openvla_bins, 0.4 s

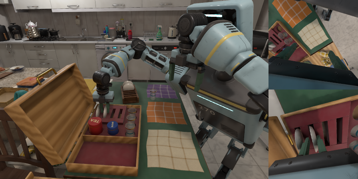R -173 125 888, 0 89 46, 100 3 -6, 25. L 192 -27 584, 1 89 46, 59 37 -72, 110. Base. Camera 1386, -1 -89 -46

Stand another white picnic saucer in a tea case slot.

128 105 116 128 128 128 57 128 128 128 128 128 128 255 128 128 128
